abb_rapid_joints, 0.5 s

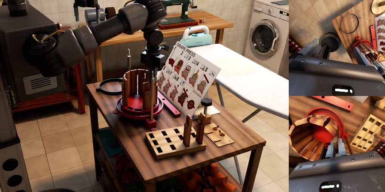R joints 111 11 -124 89 -61 21 -34, 569 -135 1030, 0 -1 -100, 36 -93 1, 10. L joints 144 38 -128 116 -72 36 -161, 451 310 1219, 0 0 -100, 65 -76 0, 110. Torso joints 803. Base. Camera -183 -1204 1681, 48 72 -50, 84 -55 1
T_ROB_R: MoveAbsJ [111.0,11.1,-124.4,89.0,-60.6,20.8,-34.0], vmax, fine, tool0;
T_ROB_R: g_MoveTo 10.3;
T_ROB_L: MoveAbsJ [144.2,38.5,-128.2,116.2,-72.1,35.9,-160.5], vmax, fine, tool0;
T_ROB_L: g_MoveTo 110.0;
Set_torso [803.4];
Set_base [0.0,0.0,0.0];

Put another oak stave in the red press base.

T_ROB_R: MoveAbsJ [110.2,11.1,-124.6,88.7,-60.3,20.1,-34.0], vmax, fine, tool0;
T_ROB_R: g_MoveTo 0.0;
T_ROB_L: MoveAbsJ [144.2,38.4,-128.2,116.1,-72.1,35.9,-160.5], vmax, fine, tool0;
